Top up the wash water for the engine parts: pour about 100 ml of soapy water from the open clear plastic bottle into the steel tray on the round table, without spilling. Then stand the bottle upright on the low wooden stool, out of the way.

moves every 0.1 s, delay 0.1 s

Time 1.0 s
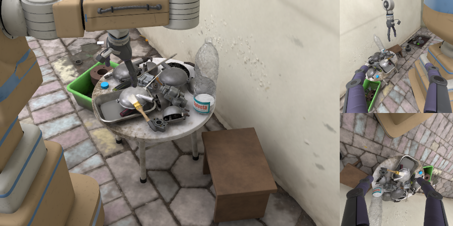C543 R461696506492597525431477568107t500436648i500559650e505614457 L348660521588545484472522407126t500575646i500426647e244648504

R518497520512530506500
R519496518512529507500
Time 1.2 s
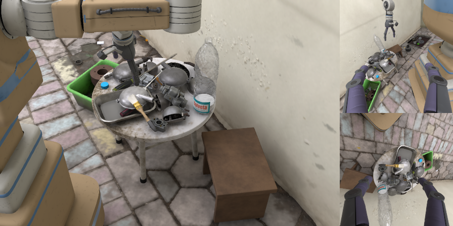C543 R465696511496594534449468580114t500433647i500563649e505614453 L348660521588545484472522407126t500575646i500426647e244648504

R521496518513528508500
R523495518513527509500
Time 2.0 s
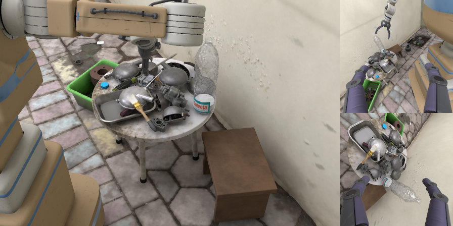C543 R487692526509574566533435568123t500430646i500569647e506613436 L348660521588545484472522407126t500575646i500426647e244648504

R524494509516522518500
R524494508517521518500
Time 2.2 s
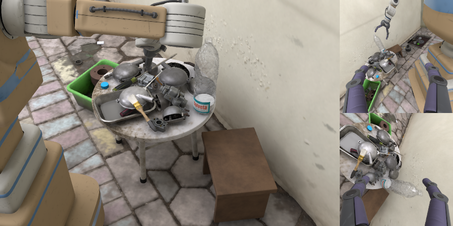C543 R492691528512567573553433552123t500430646i500569647e505613434 L348660521588545484472522407126t500575646i500426647e244648504

R523494507517520518500
R522493506518520518500
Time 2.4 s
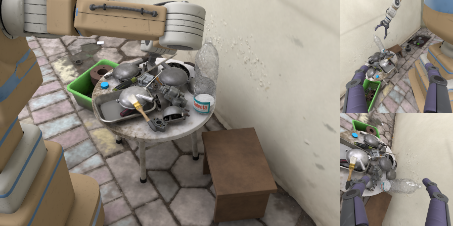C543 R498690530515560579569436535123t500430646i500569647e505613433 L348660521588545484472522407126t500575646i500426647e244648504

R523493506519520518500
R523493505520519517500
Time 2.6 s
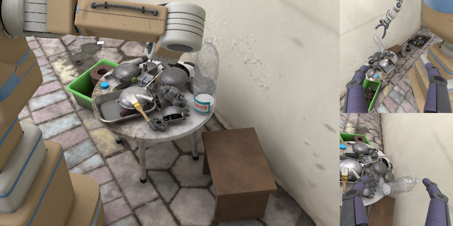C543 R503689532520551584581444515123t500430646i500569647e505614433 L348660521588545484472522407126t500575646i500426647e244648504

R522493504522518516500
R522493503523518516500e499520524
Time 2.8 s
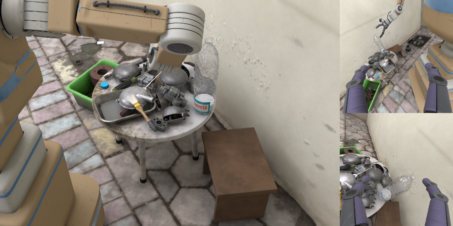C543 R509687533526541587589454495123t500430646i500569647e505616436 L348660521588545484472522407126t500575646i500426647e244648504

R521493503524517515500
R520491504525516513500
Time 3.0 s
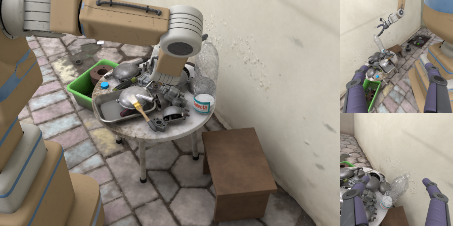C543 R514686533533529590591467477123t500430646i500569647e505620440 L348660521588546484472522407126t500575646i500426647e244648504

R518493502524514512500e491535520
R515494501522511510500e489535512
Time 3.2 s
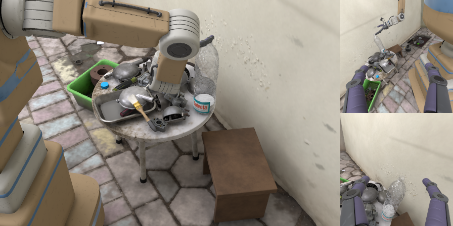C543 R519684534541516590591482462123t500430646i500569647e504626446 L348660521588546484472522407126t500575646i500426647e244648504

R511496499517508506500e490528507
R506496499511506503500e492520505
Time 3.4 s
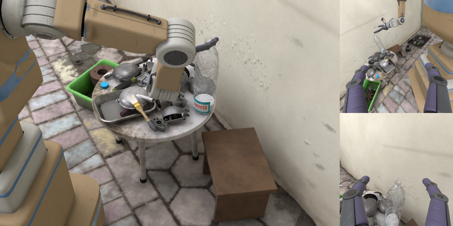C543 R522683534547506588588495454123t500430646i500569647e502633448 L348660521588546484472522407126t500575646i500426647e244648504

R503497500506503502500
hold
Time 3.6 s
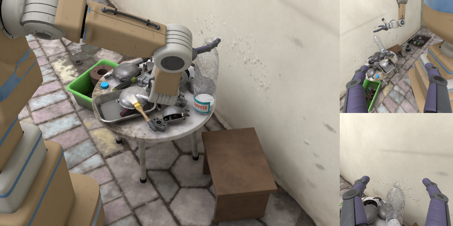C543 R523683534550501587587500450123t500430646i500569647e501637449 L348660521588546484472522407126t500575646i500426647e244648504

hold
hold
hold
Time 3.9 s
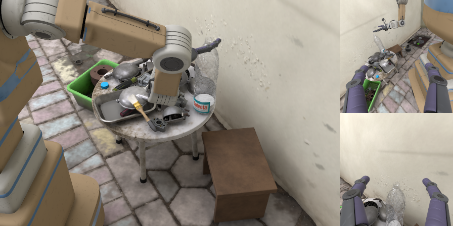C543 R523683534550500587587500450123t500430646i500569647e500638449 L348660521588545484472522407126t500575646i500426647e244648504

R499498499
R499497499
hold
R499497500
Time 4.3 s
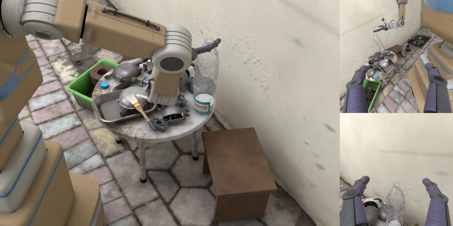C543 R523682534550500587587500450123t500430646i500569647e500638449 L348660521588545484472522407126t500575646i500426647e244648504

hold
hold
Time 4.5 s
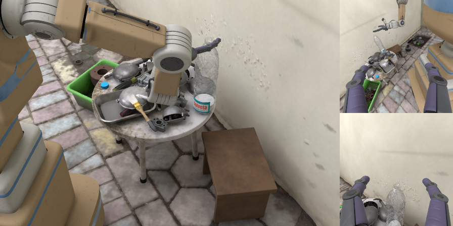C543 R523682534550500587587500450123t500430646i500569647e500638449 L348660521588545484472522407126t500575646i500426647e244648504

L499499499
R499502499e500506498 L499502499e500503501
R499507499e499512494 L499507499e499507501
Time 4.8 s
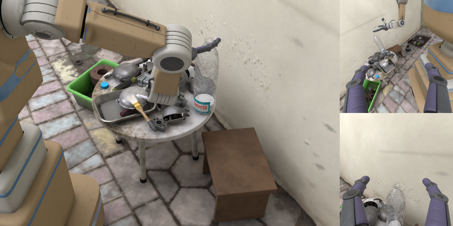C543 R523682534550500587587500450123t500430646i500569647e500638449 L348660521588545484472522407126t500575646i500426647e244648504

R499512499e499517493 L499512499e499512502
R500515499e500521494 L499516500e499516502
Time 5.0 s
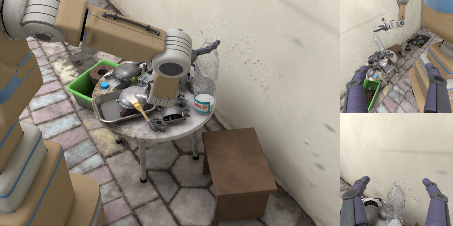C543 R523686534550500587587500450123t500430646i500569647e500642447 L348664520588546484472522407126t500575646i500426647e244650504

R499521499e499525494 L499521500e499520502
R499524499e498528495 L499525499e499522500
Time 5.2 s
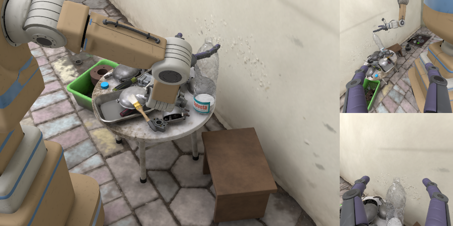C543 R523689534550500587587500450123t500430646i500569647e500645446 L348667521588546484472522407126t500575646i500426647e243652505

R499525499e497528496 L499526499e499523500
R500521499e499524497 L500521499e499521501
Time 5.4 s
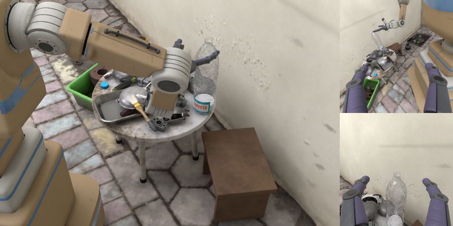C543 R523696534550500587587500450123t500430646i500569647e500651445 L348673521588546484472522407126t500575646i500426647e243657504

R499519499499501500500e500522498 L500519499e499520502
R499519499e500522498 L499520499499500500500e499521502
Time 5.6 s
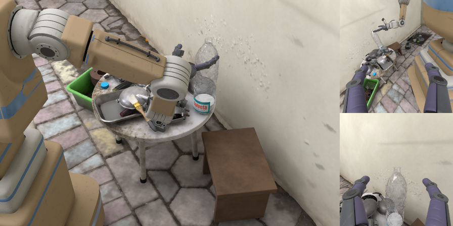C543 R523700534550501587587500450123t500430646i500569647e499656444 L348678521588545484472522407126t500575646i500426647e243662505

R500519499e500522499 L499519499e499520502
R500519499e500522499 L499519499e499520503
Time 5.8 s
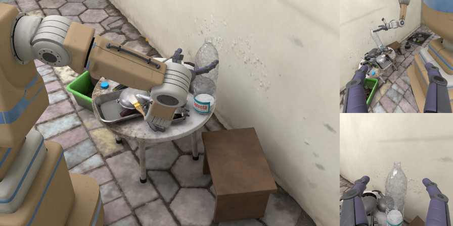C543 R523705534551501586586500449123t500430646i500569647e499661444 L348683521588545484472521407126t500575646i500426647e242666505

R499518500e500523499 L499519499e499520503
R499519499e499524499 L499520499e499521502
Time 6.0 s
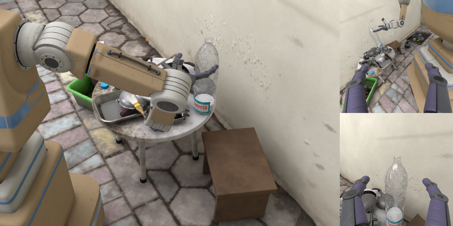C543 R523710534551501586586500449123t500430646i500569647e499666444 L348687521588545484472521407126t500575646i500426647e242671505

R499520499e499524499 L500520499e500521502
R499519499e500522499 L500519499e500520503
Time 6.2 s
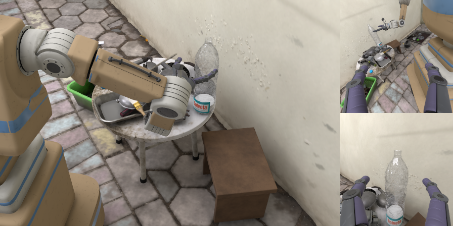C543 R523714534551501586586500449123t500430646i500569647e499671443 L348692520588545484472521407126t500575646i500426647e242675506

R500517500e500521499 L499518500e499520503
R500518500e500522499 L499519500e499521503
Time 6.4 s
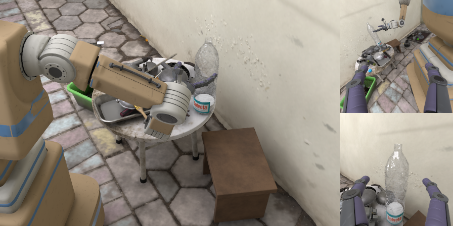C543 R523719534551501586586500449123t500430646i500569647e499676443 L348696520588546484471521407126t500575646i500426647e241680506

R499519499e499523499 L500520499e499521502
R499518499e499522499 L500519499e499519502
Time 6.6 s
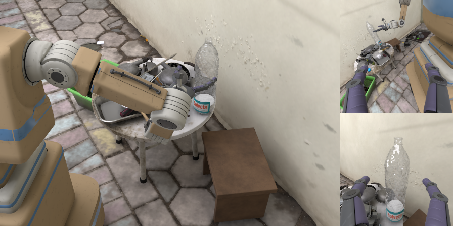C543 R523724534551501586586500449123t500430646i500569647e499681443 L348701521588545484472521407126t500575646i500426647e241684507

R500518499e499521499 L499518499e498518502
R500517500e500521499 L499518500e498517503
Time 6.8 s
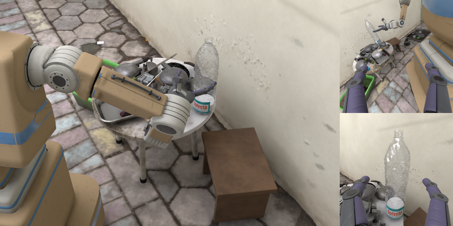C543 R523728534551501586586500449123t500430646i500569647e499685442 L348705520588545484472521407126t500575646i500426647e241688507

R499517500e499522498 L500520500e498518503
R499516499e499522498 L500522499498500500500e499520503
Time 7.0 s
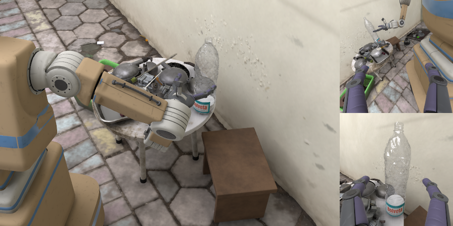C543 R523732534551501586586500449123t500430646i500569647e499690442 L348710521588545484472521407126t500575646i500426647e240692507

R500514499501500499500e500520498 L499520499e500521504
R500509500e501516498 L499514499498500500500e500518504
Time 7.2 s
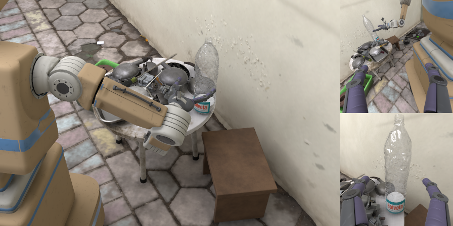C543 R523736534551501586586500449123t500430646i500569647e499694441 L348715520587545483472520406126t500575646i500426647e240696508

R499503500e499510496 L499507499e501510503
Re498505496
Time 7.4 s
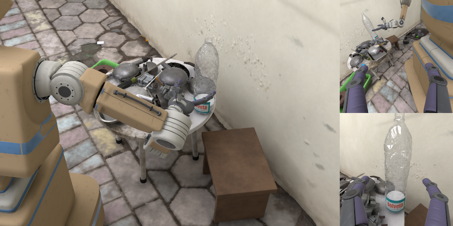C543 R523738534551501586586500449123t500430646i500569647e499698441 L348718521587545482472518406126t500575646i500426647e240701509

R500499499
hold
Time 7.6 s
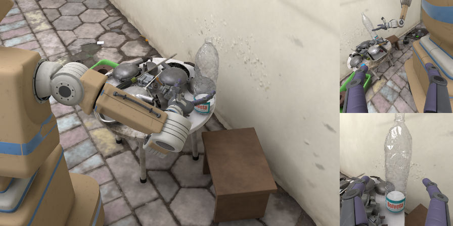C543 R523738534551500586586500449123t500430646i500569647e499699440 L348718520587545483472519406126t500575646i500426647e240701509

L500500500
hold
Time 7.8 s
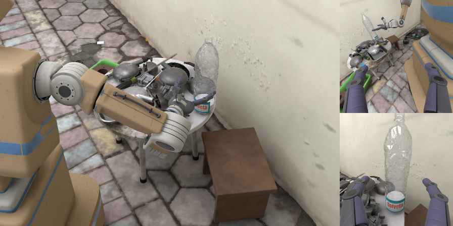C543 R523738534551500586586500449123t500430646i500569647e499699440 L348718520587545482472519406126t500575646i500426647e240701509

R500499501t500506500i500495500
R502500504
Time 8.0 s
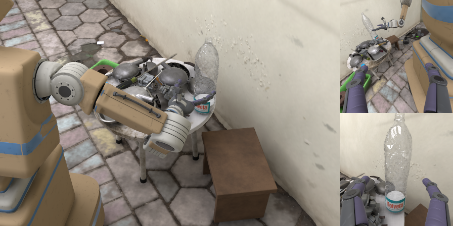C543 R523738534551500586586500449123t500430646i500569647e499699440 L348718521587545482472519406126t500575646i500426647e240701509

R505502509i500496500
R509504516t500502500i500496500
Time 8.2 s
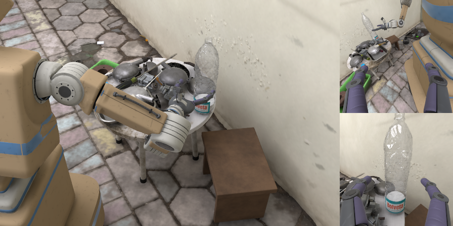C543 R524738536551500586586500449113t500435646i500565647e499699440 L348718521587545482472519406126t500575646i500426647e240701509

R514505522t500502500i500496500
R517506529t500502500i500496500
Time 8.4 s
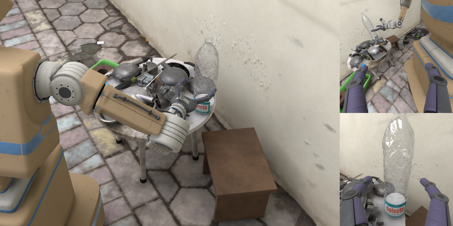C543 R527740540551500586586500449110t500436646i500563647e498701441 L348718521587545482472519406126t500575646i500426647e240701509

R518505531t500503500i500496500
R517503530t500503500i500496500
